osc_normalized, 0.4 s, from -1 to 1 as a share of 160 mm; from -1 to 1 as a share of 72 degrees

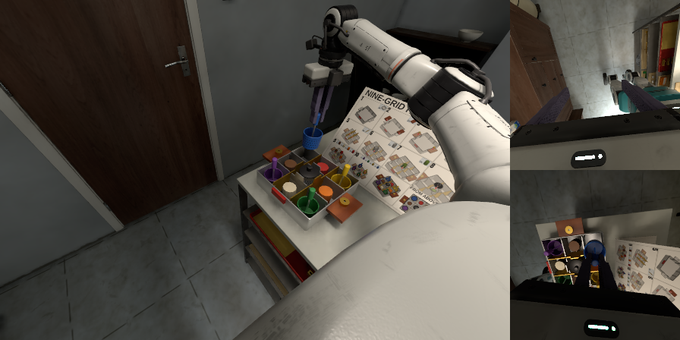R 513 -549 221, 0 0 -100, -23 -97 0, 16. L 301 321 497, 0 0 -100, 0 -100 0, 128. Base. Head -34 45. Camera 137 -46 572, 59 -40 -70, -57 -82 0

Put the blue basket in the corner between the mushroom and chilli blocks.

[0.028, 0.021, -0.187, 0.000, 0.000, 0.010, 0.89, 0.000, 0.000, 0.000, 0.000, 0.000, 0.000, -1.00, 0.000, 0.000, 0.000, 0.000, 0.000]
